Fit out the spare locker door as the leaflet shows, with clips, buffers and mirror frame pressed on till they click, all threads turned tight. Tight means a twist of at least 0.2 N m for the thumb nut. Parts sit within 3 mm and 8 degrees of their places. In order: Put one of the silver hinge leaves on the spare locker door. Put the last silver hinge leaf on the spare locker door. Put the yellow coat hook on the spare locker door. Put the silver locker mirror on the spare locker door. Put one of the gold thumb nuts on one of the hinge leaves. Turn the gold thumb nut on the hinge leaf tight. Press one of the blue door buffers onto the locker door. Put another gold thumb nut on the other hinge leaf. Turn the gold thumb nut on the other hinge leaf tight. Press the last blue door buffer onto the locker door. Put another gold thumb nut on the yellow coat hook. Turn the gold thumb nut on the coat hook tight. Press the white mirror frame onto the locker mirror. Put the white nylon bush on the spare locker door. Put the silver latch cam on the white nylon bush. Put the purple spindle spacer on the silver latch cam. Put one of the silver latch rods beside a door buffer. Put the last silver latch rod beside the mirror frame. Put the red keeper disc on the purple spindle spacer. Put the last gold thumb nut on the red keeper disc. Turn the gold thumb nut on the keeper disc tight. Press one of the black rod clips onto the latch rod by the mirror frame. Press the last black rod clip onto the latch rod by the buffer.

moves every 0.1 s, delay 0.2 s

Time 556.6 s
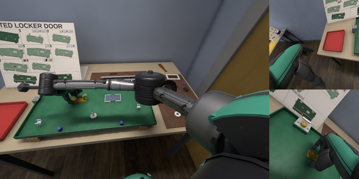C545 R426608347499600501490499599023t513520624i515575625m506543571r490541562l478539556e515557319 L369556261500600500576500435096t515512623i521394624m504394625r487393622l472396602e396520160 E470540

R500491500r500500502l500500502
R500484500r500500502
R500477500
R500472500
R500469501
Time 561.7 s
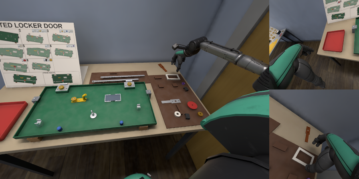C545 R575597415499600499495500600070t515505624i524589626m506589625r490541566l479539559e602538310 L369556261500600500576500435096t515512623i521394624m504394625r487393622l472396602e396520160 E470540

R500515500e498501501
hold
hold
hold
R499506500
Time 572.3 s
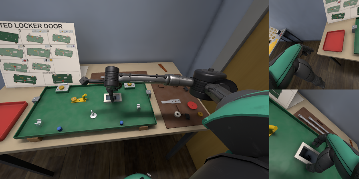C545 R475605355498600500487500599063t515508624i524586626m506586626r490540564l479540557e566557326 L369556261500600500576500435096t515512623i521394624m504394625r487393622l472396602e396520160 E470540

R501501500t500510500i500495500m500494500
Rt500503500i500494500m500496500
R500501500t500503500
R500501500t500502499m500497499r500500499l500500499
R500501500t501508498i499496499m500495498r500500497l500501498
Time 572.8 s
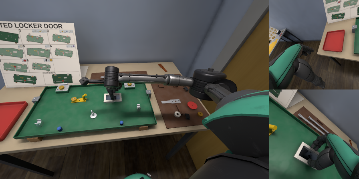C545 R475605355499600500487500599034t515522625i524572626m506571626r490540566l479539560e565557326 L369556261500600500576500435096t515512623i521394624m504394625r487393622l472396602e396520160 E470540

R500501500t500501500i499500500m501500500r500501500l500501500
R500501500i500501500r500500501l500500501
Rm500502501
hold
hold
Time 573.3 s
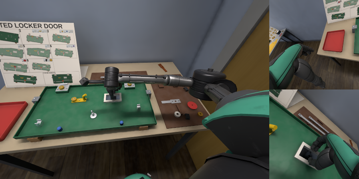C545 R475605355499600500487500599028t515525624i523569625m507569625r490540566l478539559e565557326 L369556261500600500576500435096t515512623i521394624m504394625r487393622l472396602e396520160 E470540

R500501500
R500502500
R500503500
R500503500
R501503500
R501504500
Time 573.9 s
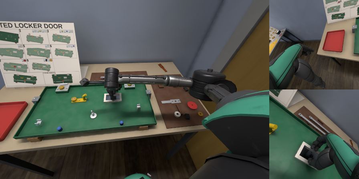C545 R475606355499600500487500599029t515525624i524569625m506569625r490540566l478539560e565557326 L369556261500600500576500435096t515512623i521394624m504394625r487393622l472396602e396520160 E470540

R501506500m500501500
R501507500
R501509499
R501510500500500499500
R501511500
R501512500
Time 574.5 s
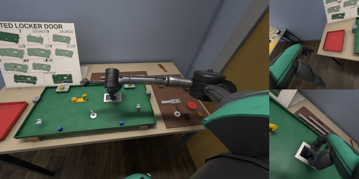C545 R475606356498600501487499599030t515524624i524569625m506569625r490540566l478539560e565558326 L369556261500600500576500435096t515512623i521394624m504394625r487393622l472396602e396520160 E470540

R501514500t501500501m501501501
R501515499
R500501501500500500500
R500501501m500501500
Rt501498500
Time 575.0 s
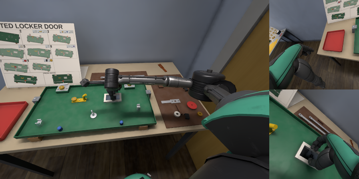C544 R475607356498600500487499599029t515525624i524569625m507570625r490540566l478539560e565558327 L369556261500600501576500435096t515512623i521394624m504394625r487393622l472396602e395520161 E470540

R501502499500500499500
Rm500499500
L500500500
R500501500
R501496499t499500500
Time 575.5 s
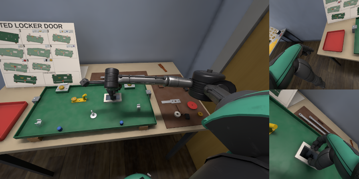C545 R475606355499600500486500599030t516525624i524569625m507570625r490540566l478539560e565558326 L369556261500600500576500435096t515512623i521394624m504394625r487393622l472396602e396520160 E470540

R501489499
R500480500
R500475500
R500473500
R500473500
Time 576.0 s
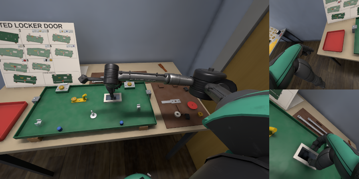C545 R475601355499600500486500599030t515524624i524569625m507569625r490540566l478539560e565556326 L369556261500600500576500435096t515512623i521394624m504394625r487393622l472396602e396520160 E470540

R500483500
R500493501
hold
hold
R504500499500492500500t500498500i500502500m500502500
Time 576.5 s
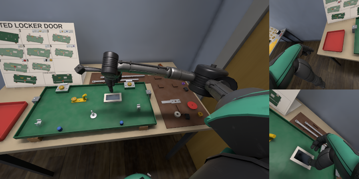C545 R475592355499600500486500599030t515524624i524569625m507569625r490540566l478539560e565553328 L369556261500600500576500435096t515512623i521394624m504394625r487393622l472396602e396520160 E470540

R508500498500485500500t500494500i500506500m500506500
R510500497500482500500e525491495
R509500497500482500500
R509499498500482500500
R509500498500482500500
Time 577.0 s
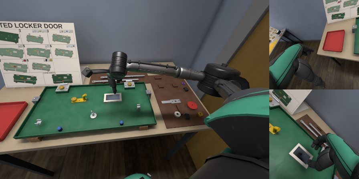C545 R478592354500600501466499594040t515519624i524575625m507575625r490540566l478539560e572551326 L369556261500600500576500435096t515512623i521394624m504394625r487393622l472396602e396520160 E470540

R509500498500482501500
R509499498500482501500
R509499498500481500500
R509500498499481500500
R509500498499482500500
